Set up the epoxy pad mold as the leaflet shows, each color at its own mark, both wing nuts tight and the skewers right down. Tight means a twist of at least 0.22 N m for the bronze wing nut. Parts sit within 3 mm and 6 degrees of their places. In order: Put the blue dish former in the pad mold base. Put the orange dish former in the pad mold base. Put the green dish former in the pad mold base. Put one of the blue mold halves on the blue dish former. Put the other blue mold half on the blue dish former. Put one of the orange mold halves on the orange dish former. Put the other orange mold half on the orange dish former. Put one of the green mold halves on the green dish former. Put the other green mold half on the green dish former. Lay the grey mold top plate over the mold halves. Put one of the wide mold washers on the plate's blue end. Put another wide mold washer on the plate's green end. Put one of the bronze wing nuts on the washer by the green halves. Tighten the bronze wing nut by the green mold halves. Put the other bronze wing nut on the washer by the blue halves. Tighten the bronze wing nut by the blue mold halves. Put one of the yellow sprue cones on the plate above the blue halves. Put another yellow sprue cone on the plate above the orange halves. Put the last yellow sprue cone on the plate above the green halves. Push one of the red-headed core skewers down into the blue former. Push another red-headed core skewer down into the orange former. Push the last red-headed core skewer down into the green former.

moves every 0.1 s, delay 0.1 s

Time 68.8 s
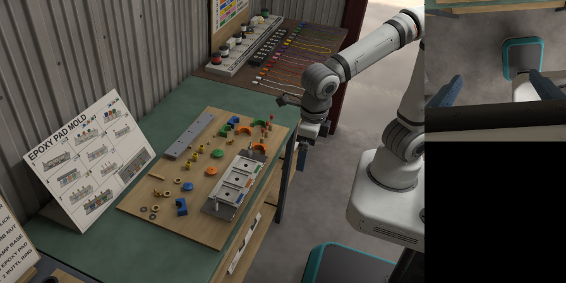C539 R563674452499600500540500592110e644588487

hold
R497501501
R492502503500501499500
R484505506500502499500
R475510510500502500500
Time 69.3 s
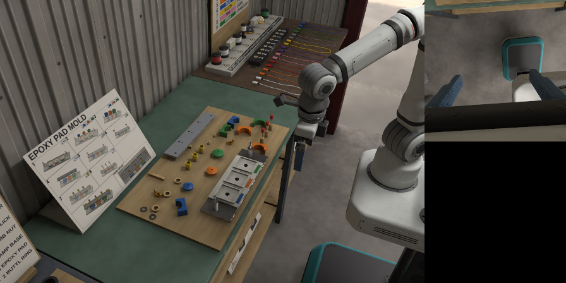C539 R558675453500600500542500591110e641588486

R472515512500502500500
R474517513500503500500
R480514510
R487509507500501501500
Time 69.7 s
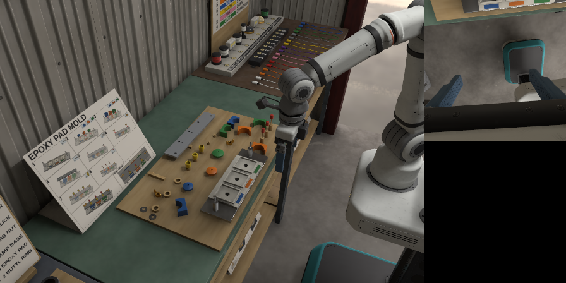C539 R549681458500600500544500590110e632590484

R493504504
R497501501
R500500500
hold
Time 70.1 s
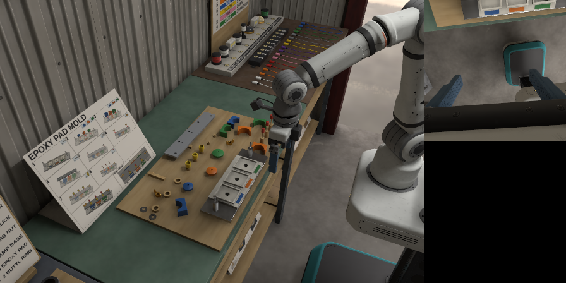C539 R547682458500600500545500589110e630590484

hold
B503500500
B512500501
B523500502
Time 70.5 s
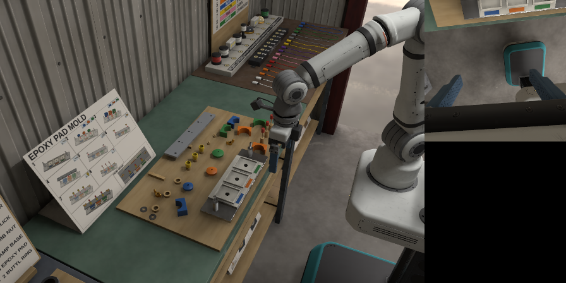C539 R545682460499600500545500589110e628590485

B533500503
B540500505
B545500506
B546501508
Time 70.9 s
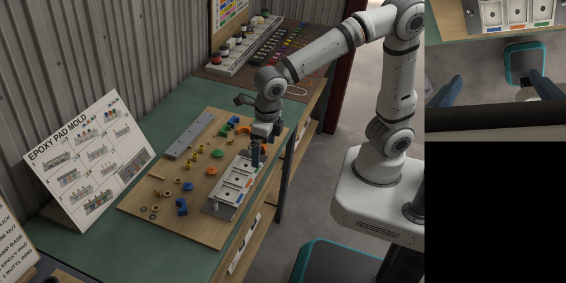C539 R531682465500600500545500590110e614590491

B544501508
B538501507
B529501504
B518501503
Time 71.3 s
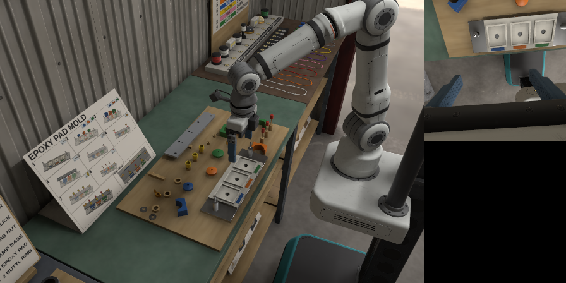C539 R517682470500600500543500590110e600590497

hold
hold
hold
hold
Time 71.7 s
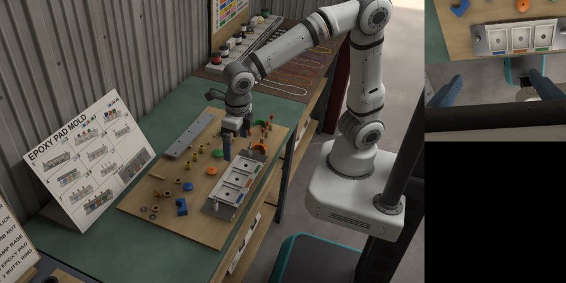C539 R516682471500600500543500590110e598590498

R493500503500499500460 B500500500
R486500506500499500460
R472500513500498499460
R461500518500497499460
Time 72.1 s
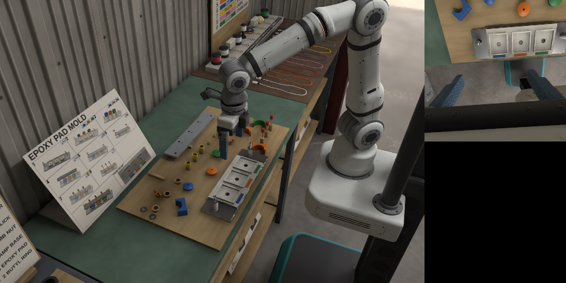C539 R508682474500600500541500591090e593591497

R453501521500496500460
R450504522500496501464
R453514521500496501500
R459526518500496500500
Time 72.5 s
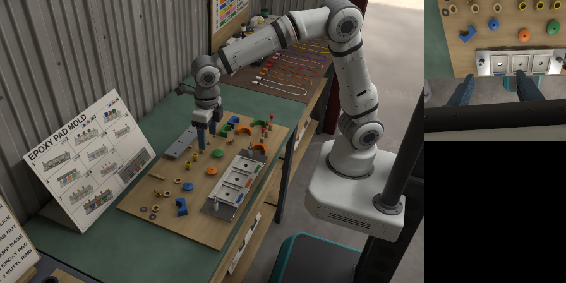C539 R490684482500600500536500593059e577597497

R469540514
R477548510500498501500
R485553507
R490554505
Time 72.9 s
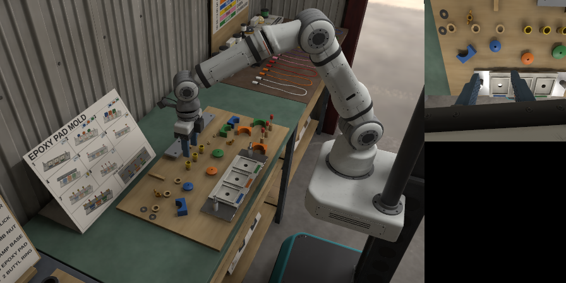C539 R479706486500600500533500594050e563605497

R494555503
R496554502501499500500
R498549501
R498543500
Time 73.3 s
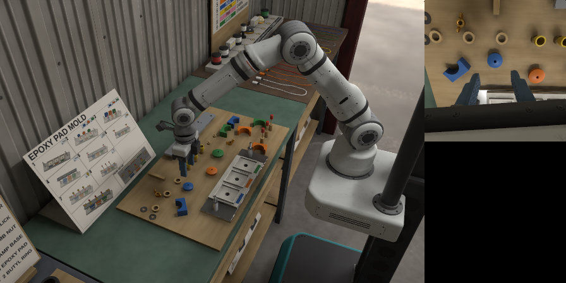C539 R477727487501600500532499595050e553614496

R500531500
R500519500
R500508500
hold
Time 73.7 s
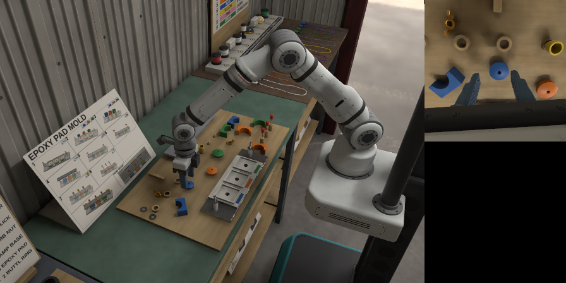C539 R477734487501600500532499595050e548618496

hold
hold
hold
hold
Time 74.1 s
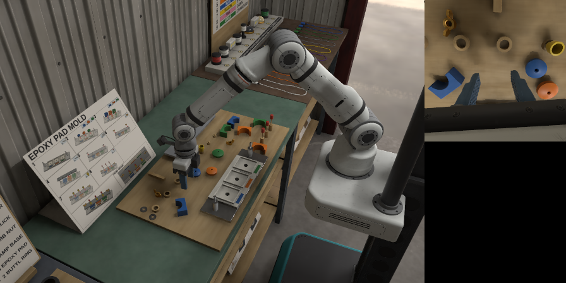C539 R477734487500600500532500595050e549617496

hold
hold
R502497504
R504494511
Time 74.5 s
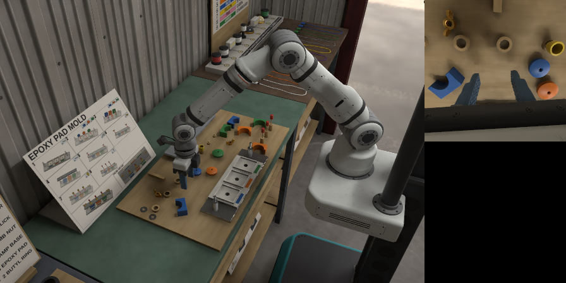C539 R477734488500600500532499595050e549617496

R508494523
R511496533500499500500
R512499536
R512501533
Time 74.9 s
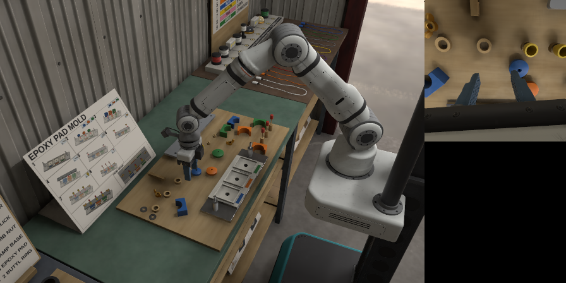C539 R481732501500600500531500595050e552614502

R509504523500500500500
R505505513
R502504505
hold
